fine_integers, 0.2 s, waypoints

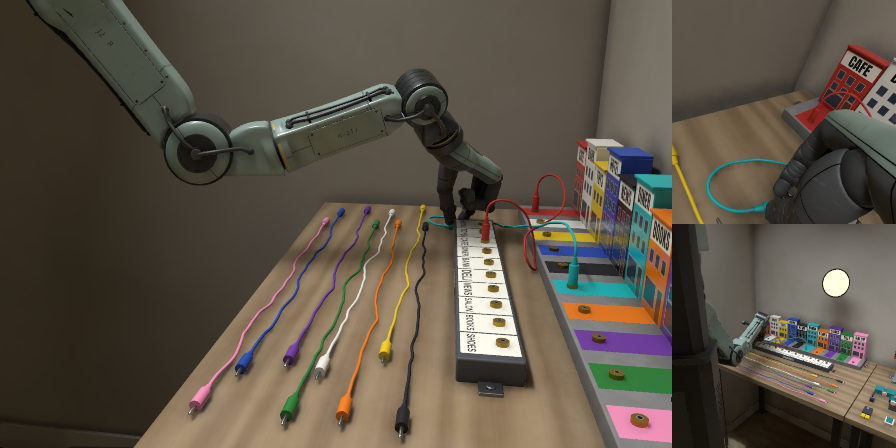R 723 -176 31, 3 25 -97, 99 -17 -1, 0, tips 21 44 149, 22 69 150, 8 52 90, -13 48 80. Base. Camera 12 -1022 330, 46 84 -28, 88 -48 -1
72297,-17619,3065,-22618,-19023,-2839,0,2058,4372,14911,2204,6918,15026,813,5222,8989,-1320,4815,7955,0,0,0

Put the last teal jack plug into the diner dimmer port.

71841,-16012,1870,-22792,-18894,-3010,0,1958,4384,14903,2199,6876,15009,736,5220,8979,-1322,4816,7961,-5,0,-10
